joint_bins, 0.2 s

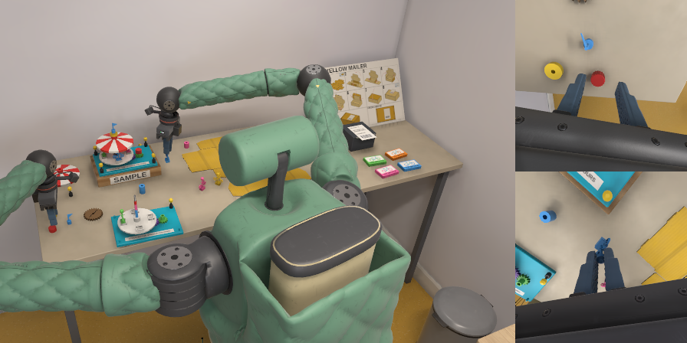R joints 108 33 -108 100 -78 75 21, 803 -74 142, 5 5 -100, 67 -74 0, 10. L joints 85 63 -87 109 87 -89 -61, 730 371 61, 0 -1 -100, -95 30 0, 42. Torso joints 537. Camera -625 568 1155, 65 -49 -58, -56 -83 6

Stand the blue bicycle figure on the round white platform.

135 127 127 146 123 124 194 0 124 128 127 123 126 131 127 97 128
